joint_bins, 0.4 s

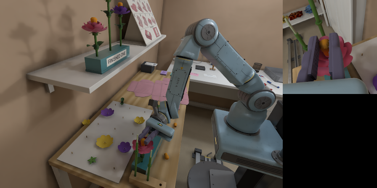R joints -13 47 23 122 114 78 -25, 486 398 155, 31 95 -6, 95 -31 1, 15. Torso joints 481. Base. Camera 390 753 535, 25 -83 -50, -95 -32 6

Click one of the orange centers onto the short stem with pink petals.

128 129 128 128 128 129 128 90 128 128 128 128
